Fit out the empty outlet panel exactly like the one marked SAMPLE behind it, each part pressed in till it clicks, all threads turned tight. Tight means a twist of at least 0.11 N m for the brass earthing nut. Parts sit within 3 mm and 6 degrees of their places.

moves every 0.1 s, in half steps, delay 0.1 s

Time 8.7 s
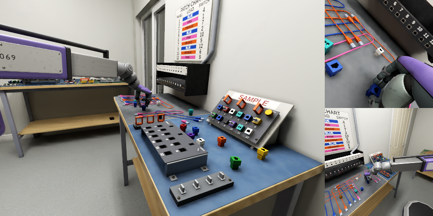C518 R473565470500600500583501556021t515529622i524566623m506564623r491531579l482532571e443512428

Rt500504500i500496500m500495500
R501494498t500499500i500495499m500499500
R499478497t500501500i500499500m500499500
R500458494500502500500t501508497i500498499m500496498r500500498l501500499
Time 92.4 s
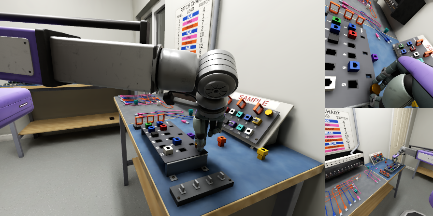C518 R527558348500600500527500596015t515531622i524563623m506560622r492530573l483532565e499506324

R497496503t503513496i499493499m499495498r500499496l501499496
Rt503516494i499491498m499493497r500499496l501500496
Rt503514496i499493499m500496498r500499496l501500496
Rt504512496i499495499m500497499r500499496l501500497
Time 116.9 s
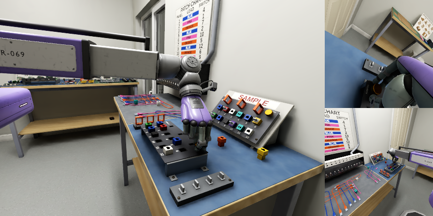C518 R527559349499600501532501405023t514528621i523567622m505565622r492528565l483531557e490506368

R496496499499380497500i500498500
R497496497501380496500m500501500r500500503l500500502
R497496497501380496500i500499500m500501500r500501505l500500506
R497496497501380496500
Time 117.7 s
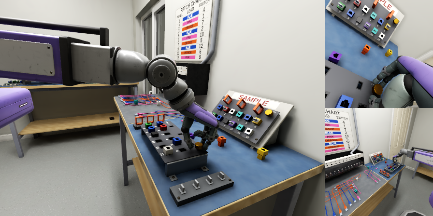C518 R526559348498600499594502535023t515528622i523566623m506566623r491530574l482531565e478506337

R501496498503378497500r500501503l500501502
R501496498504380500500l500501502
R501496498504380501500r500500502l500501502
R499498497502380501500l500500504
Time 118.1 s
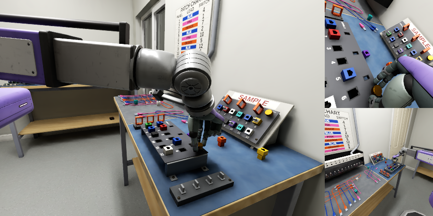C518 R527559348500600499539501592023t515528622i523566623m506566623r491531577l482532567e494506325

R498498499502378501500r500500501
R498498499502378501500l500500502
R501498498501380503500
R501498498501412503500
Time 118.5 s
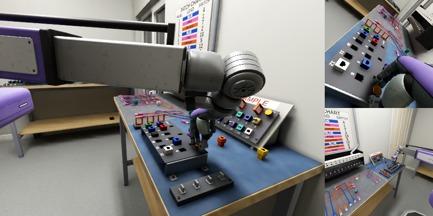C518 R527559348501600500461501592023t515528622i523566623m506566623r491531578l482532570e515506327

R500498500500454504500
hold
hold
R499498497500504500500t500501500i500502500l500500501
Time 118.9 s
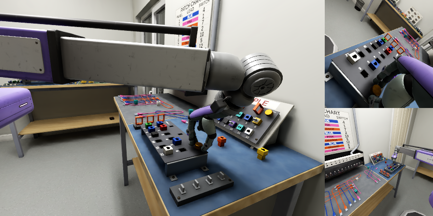C518 R527559348500600500444499583023t515528622i523566623m506566623r491531578l482532570e521507329

R498498499500510500500t500504500i500498500m500496500
R498498499500518500500t500505500
R498498499500528500500t500505500m500495500
R498498499500546500500t500500499i500497500m500495500
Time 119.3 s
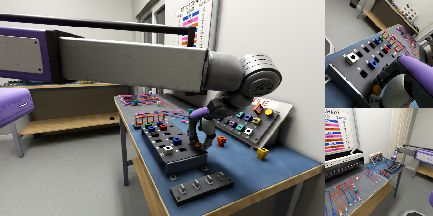C518 R527559348499600500453500588018t515530623i523565623m506563623r491531578l482532570e518507328

R496498499500564500500t500499499m500495500
R496498499500592500500i500497500m500501500
R496498499501614498500i500497500m500501500
R496498499499626497500i500497499
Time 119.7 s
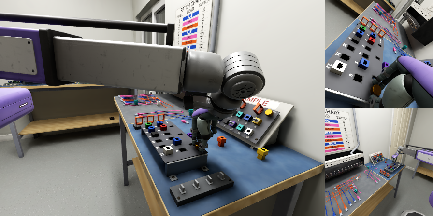C518 R527559348499600500508500600018t515529622i523562623m506563623r491531578l482532570e504507324

R498496499499630497500t501504499i500499500m500496499
R498496499499630497500t502514496i499495499m499491497r500499497l501500498
R498496499501628498500t503523491i498490497m499486494r500499496l502499496
R496498499499626497500t503525490i498487496m499485493r500499496
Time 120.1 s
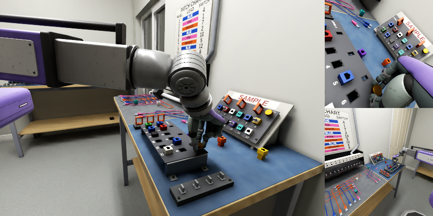C518 R527559348498600500581501559014t515532621i523561623m506561623r492531576l482532568e482506331

R497496501499622497500i498486496m500484493r500499496l502499496
R497496501499620497500r500499496l502499496
R497496501499618497500r500499496
R497498501496620499500r500499496l501499496
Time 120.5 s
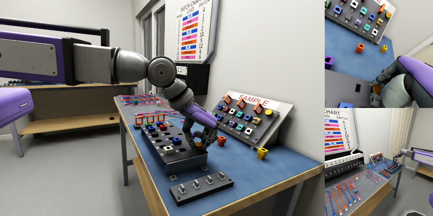C518 R527559348499600501598501483013t515533621i524560622m508562624r492529573l484530563e474506347

R497498501496624500500
R497498501497628501500m497483492r500499496l500500497
R497498501498630499500r500499496
R497498501497632501500
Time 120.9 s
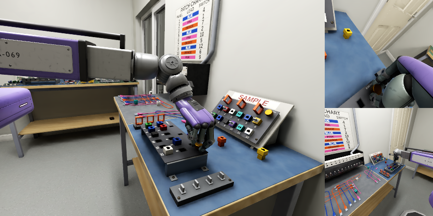C518 R527559348500600502553501415013t515533621i524560622m505561623r492528569l484530559e484506364

R498498499497632501500m500485493r500500496l500501499
R498498499499630502500
R498498499499630502500
R500496500499600504500m500487494r500500497l500501499
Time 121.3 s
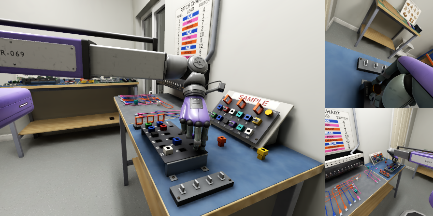C518 R527559348501600501469501405012t516533621i524560622m505559623r492528566l483530558e506506370

R500496500499554504500
hold
hold
Rt501516494i498491498m500491496r500501498
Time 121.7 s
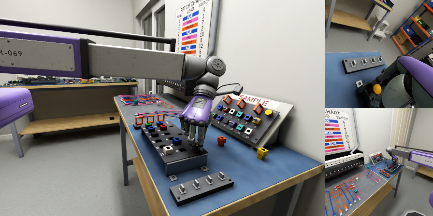C518 R527559348500600500447500415013t515532621i524561622m505560623r492529564l483531556e513507369

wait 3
R498496499
hold
hold
R498496499500492500500t500512496i498493498m500494497
R498496499500482500500t500503499i499498499m500498499r500500499
R498496499500464500500t500499500i500501500m500501500r500500501
R498496499500446500500r499500500
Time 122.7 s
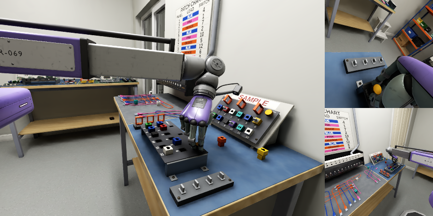C518 R527559348500600500454500411014t515532622i524561623m505560623r492529564l483531556e511507370

R496496499501418498500t500499500r500500499
R498498499501396498500t500499500i500501500m500500499r500500499
R496498499501384498500t500497499i500503500m500503499r500500501
R498498499501380498500t500496500i500504500m500505500r500500501
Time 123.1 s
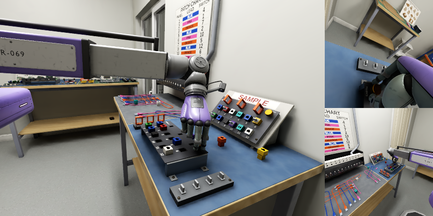C518 R527558348499600500509500400018t515530622i524563623m505562623r492529564l483531556e494506369

R498498499501380498500t500497500i500503500
R498498499501380498500t500500501m501503500r500500503l500501504
R496496499501380498500m501501500r499501507l500500508
R497496497501382496500i499500500r499501505l500500510
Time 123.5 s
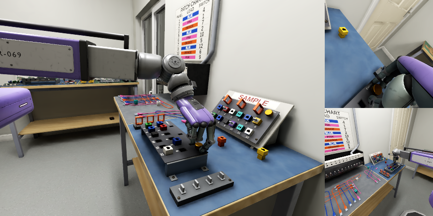C518 R527559349498600500578502438024t515527622i524567623m505567623r492529567l483532559e478506357

R498496495501382496500l500500505
R500498496503380497500r500501503l500500502
R500498496503380497500r500501503l500501502
R501498496503380497500l500501503
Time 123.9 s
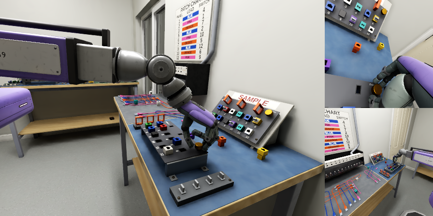C518 R526559349498600499599502513024t515528622i523567623m506567623r492530573l482531565e476506340

R501498496503380499500r500501503
R501496498504380500500r500501503l500501502
R501496498504380501500l500501502
R501498498504380501500l500500503
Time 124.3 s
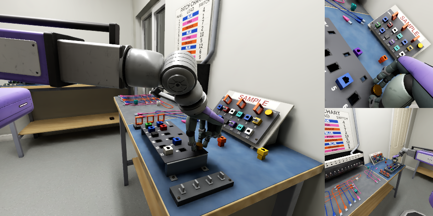C518 R527558348500600499560501580024t515528622i523567623m506567623r492531577l482532568e491506327

R501498498504380501500l500500503
R498498499504380501500l500500501
R498498499501378503500l500500501
R500498500501388503500
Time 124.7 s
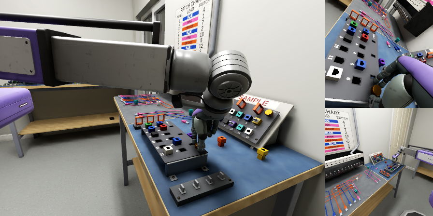C518 R527559348501600500484500599024t515528622i523567623m506567623r492532578l482532570e512506325

R501496498501424503500
hold
hold
R498498499499500502500
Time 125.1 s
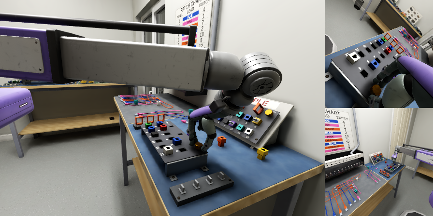C518 R527558348501600501444500583024t515528622i523567623m506567623r492532578l482532570e520506329

hold
R498498499499502502500t500504500i500497500m501496500
R498498499500506500500t500505500i500495500m501495500
R498498499500514500500t500505500i500495500m500494500
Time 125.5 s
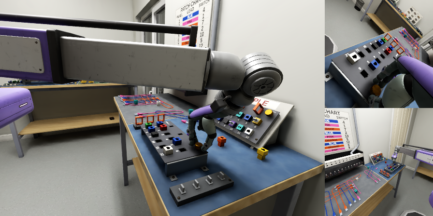C518 R527558348499600500444499583021t515529622i523565623m506565623r492532578l482532570e520506329

R498498499500522500500t500500499i500495500m500494500
R498500499500536500500t500499499i500495499m500494499
R496500499500554500500t501508498i500498500m500497499
R496498499500578500500t502519494i499494498m499493496r500499496l501499497
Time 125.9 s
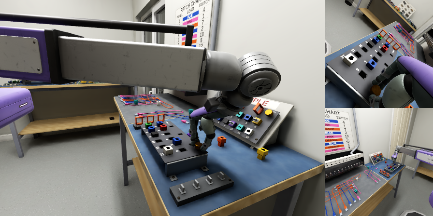C518 R527558348499600500460500592017t515529622i524561623m507561624r492532578l482532570e515507326

R499498497500602500500t504528489i498490497m499488494l502499496
R498498499501618498500t504528488i498488497m499486493r500499496
R497498501499626497500r500499496l502500496
R497496501499628497500i497487496r500499496l501499496
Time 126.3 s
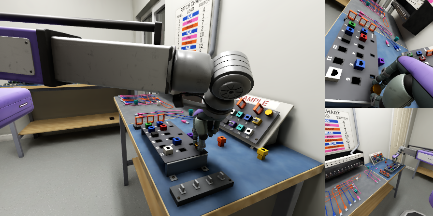C518 R527559348499600500527500596013t514533622i524561623m506561623r492531574l483531566e496506324

R498498499499628497500t505526488r500499496l501499496
R498498499499624497500r500499496l501499496
R498498499499622497500r500499496l501500496
R497498501499620497500r500499496
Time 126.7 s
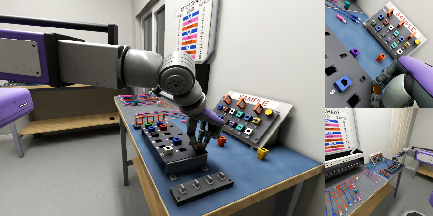C518 R527559348498600500590501544013t514533622i523561623m506561623r492529570l483530561e478506336

R497498501499620497500t505525489r500499496l500500498
R497498501498620499500r500500496l500500498
R497498501498622499500
R497498501498626499500
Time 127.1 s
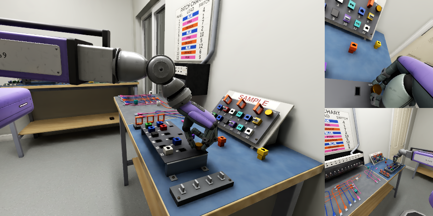C518 R527559348499600501594501465013t515533621i523562623m506561623r492529566l483530558e476506354

R500498500497626501500i498485496r499500497l501501500
R500498500497628501500
R500498500497628501500
R498498499497628501500
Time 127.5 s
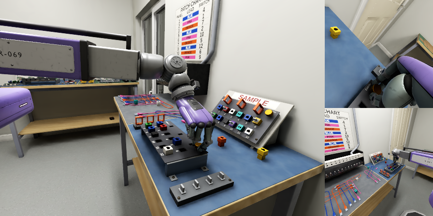C518 R527559348501600501537501407013t515533622i524561623m506561623r492529564l483531557e491506368

R498498499499628504500
R498498499500608504500
R498496499499566504500
hold
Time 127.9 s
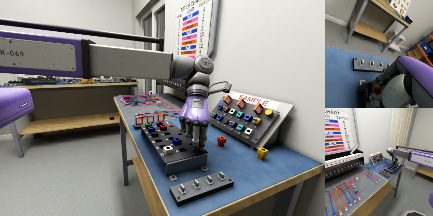C518 R527559348501600500461501408013t515533622i524561623m506560623r492529564l483531556e510506370

hold
R498498499502500501500
hold
hold
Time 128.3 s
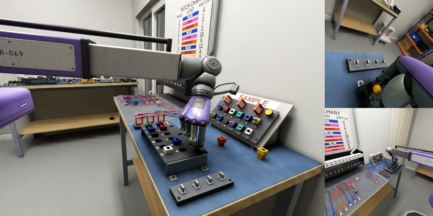C518 R527559348500600500457500410013t515533622i524561622m506560623r492529564l483531556e511507370

R498498499500492500500t503522491i498489497m499489495
R498498499500482500500t501510497i499495499m500495498r500500499l500500501
R497498501500464500500t500499500i500501500m501500500r500501500l499500500
R498498499500446500500m501501500r499500500l501500500
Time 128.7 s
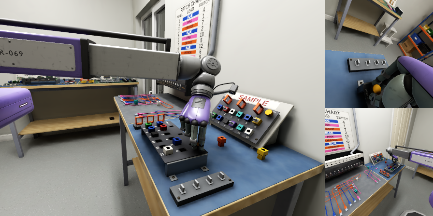C518 R527559348500600500464500407014t515532622i524561623m506561623r492529564l483531557e508506371

R498498499501420498500t500499500m500501500r500499500l501500500
R498498499501398498500i499500500r500499500
R497498501501386498500t500498499i500502500m500502499
R498498499501382498500t500496499i500504500m500504499
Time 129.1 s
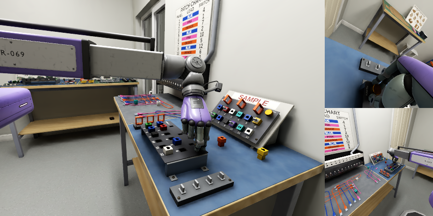C518 R527559348499600501519501402018t516530622i524563623m506563623r492528565l483531556e491506369

R498496499501382498500t500497500i500504500m500504499
R498496499501382498500
R498496499501382496500r500500503l500501504
R497496497501382496500t500501500i500499500m500500501r500502509l500500505
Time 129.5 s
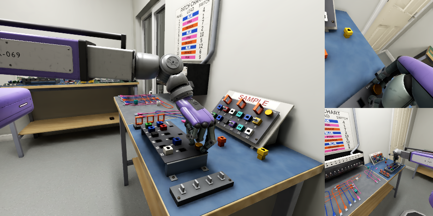C518 R527559349498600500583502444025t515527622i524567623m506567622r492528565l483531556e477506356

R498496495501382496500i500499500l500501510
R500498496501382496500r500501505l500500505
R501498496503382497500r499502505l499501507
R501498496503382497500r499501503l499500502
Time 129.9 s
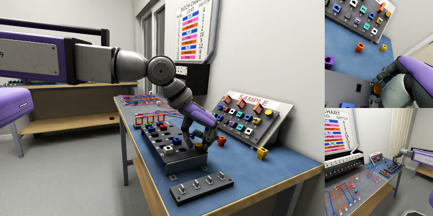C518 R526559348499600499598502519024t516528622i524566623m506567623r492530574l483531565e476506338

R501496498503382499500r499501503l500501502
R501496498503388499500l500501502
R501496498504426500500r500500501l500501504
R501496498504466501500
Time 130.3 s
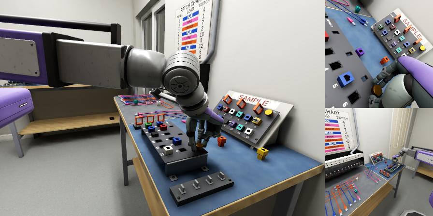C518 R527559348500600499558501581024t515528622i524566623m506567623r491531577l482532568e489506327

Rl500500502
hold
hold
hold
hold
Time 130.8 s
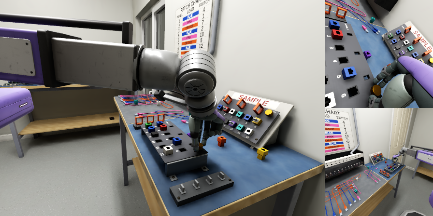C518 R527558348499600500552500585024t515528622i524566623m506567623r491531578l482532570e491506326

R498500499
hold
R500500500
hold
hold
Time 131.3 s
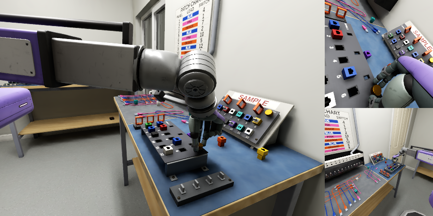C518 R527559348499600500552500585024t515528622i524566623m506567623r491531578l482532570e491506326

hold
R498498499500504500500t500503500i500496500m500496500
R498498499500510500500t500504500i500494499m500494499
R498498499501518498500t499504500i500494499
R498500499501528498500t499499500i500496499m500495500
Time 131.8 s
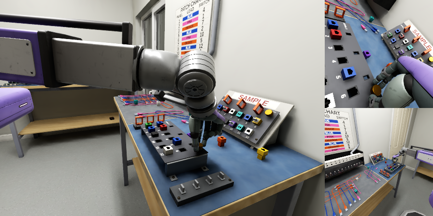C518 R527559348499600500556500583018t515530622i524562623m506563623r491531578l482532570e489506327

R498500499500546500500t500505498i499500500m500498499
R498498499500564500500t502515495i499495499m500494497r500499497l501500498
R496498499500590500500t504525490i498490498m499490495r500499496l502499496
R498498499500610500500t504525489i498488496m499488494
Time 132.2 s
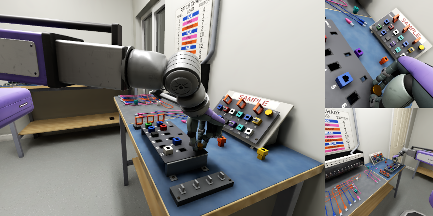C518 R527559348499600500580500559015t515532621i523561623m506562622r491531577l482532569e481506332

R497498501498618499500t504524489i498487496m499487494r500499496l502499496
R499498502498616499500t504524490i498486496m500486494r500499496l501499496
R500496500499580497500r500499496l501499496
R500496500r500499496l501499496
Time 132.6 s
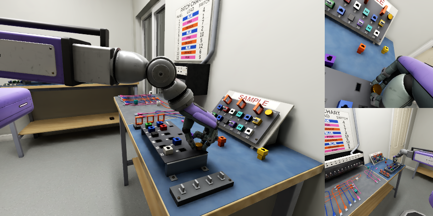C518 R527559348499600501599501488013t515533621i524561623m506561622r491529573l483531563e474506347

Rr500499496l501500497
Rt504525489r500499496
Rt503519493i498491498m499490496r500499496l500500498
R497498501500522500500r500500496l500500498
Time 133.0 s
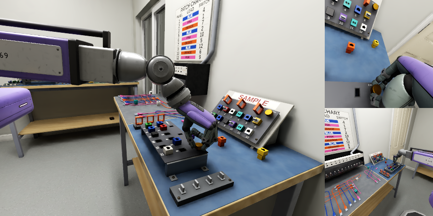C518 R527559348500600500598500480013t515533621i524561623m507561623r492528569l484530559e474506348

R497498501499564502500t504521491i498489497m499488495r500500496l500501499
R497500501499604502500t504519493i498491498m499490496l500501499
R499500502499624502500t505521492i498489497m499488495r500500497
R500498500498612499500t505523490i498487496m499486494
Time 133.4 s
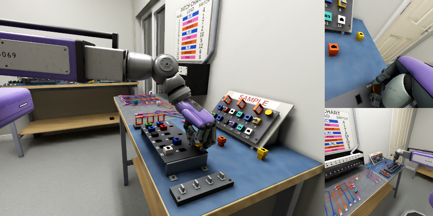C518 R527559348499600501572501430013t515533621i524561623m506561623r492528566l483531557e480506360

R500498500498570499500t505524489i498486496r500501497
hold
Ri497487496
hold
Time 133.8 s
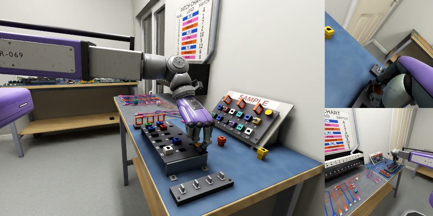C518 R527559348500600500548500412013t515533621i524561623m507561623r492529564l483531556e485506366

R498498499499504502500
R498498499499540502500
R500498500502586501500
R500498500500618500500t503521491m499488494
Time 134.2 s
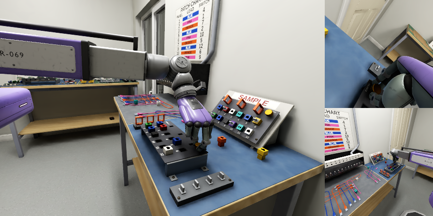C518 R527559348500600500524500403013t516533621i524562623m507561623r492529564l483531556e492506369

R500498500499626502500t503524490m499486494
R500498500499592502500
R501498498499546502500
hold
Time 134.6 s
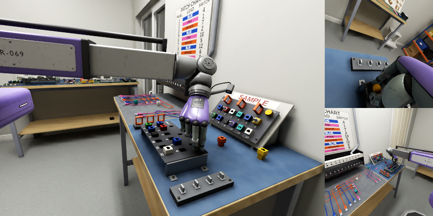C518 R527559348500600500464500407013t516533622i524562623m507561623r492529564l483531556e509507371

hold
R498498499502492501500t503521491i498488496m499488494
R498498499502482501500t501509497i499495499m499495498r500500499
R498498499500464500500t499500500i500501500m500501500r500500501l499500500
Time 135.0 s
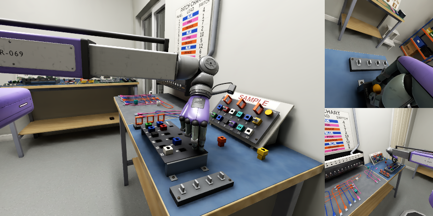C518 R527559348500600500468500405013t517533622i524562623m507561623r492529564l483531556e508507371

R498498499500446500500t499499500r499500500l500500499
R499498497501422498500m501501500r500500499l501500500
R498498499501404498500t500499500i500500499m500501500r500500499l501500500
R498498499501392498500t500498500i500502500m500502500
